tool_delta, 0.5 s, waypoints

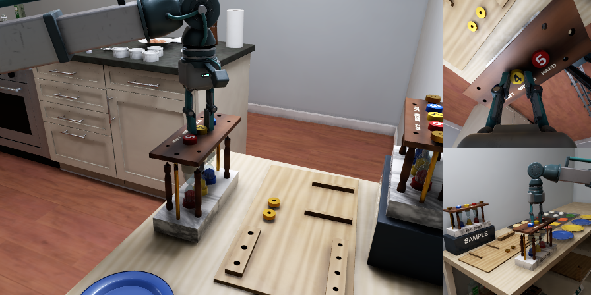R -40 286 710, 0 100 0, -88 0 -48, 26. Base. Camera 488, 1 43 90, 100 -1 0

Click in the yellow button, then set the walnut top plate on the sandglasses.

R499502507498500501497 B500500500
